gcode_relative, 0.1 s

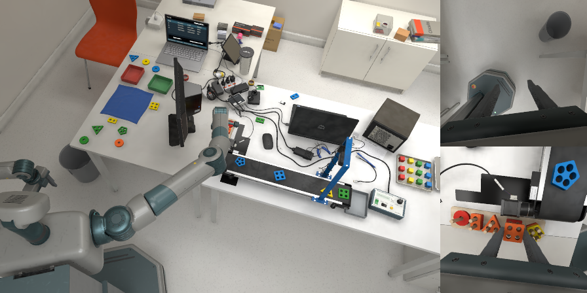R 573 -727 72, 0 0 -100, -85 52 0, 52. L 417 151 119, 1 0 -100, 90 -43 1, 78. Base. Camera -359 -486 1627, 50 -13 -86, -21 -98 3

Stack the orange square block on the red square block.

T1 G91 G1 X-0.5 Y0.5 Z-2.6 A0.0 B0.0 C0.0 S41.7
